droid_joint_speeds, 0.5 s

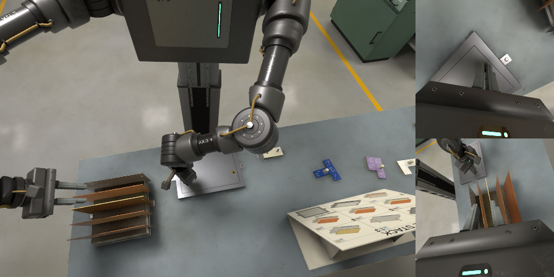R joints 89 44 -100 76 -72 40 25, 535 -287 1103, -23 58 -78, 97 21 -13, 26. L joints 69 -9 -115 79 -65 -17 136, 395 -38 862, 0 0 -100, -68 -73 -1, 5. Torso joints 905. Base. Camera 711 63 1717, -51 -1 -86, -3 100 0

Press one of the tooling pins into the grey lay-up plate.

[0.00, 0.00, 0.00, 0.00, 0.00, 0.00, 0.00, 0.76, -0.03, -0.01, -0.01, -0.05, 0.03, 0.00, -0.04, 1.00, 0.000, 0.000, 0.000, 0.000]
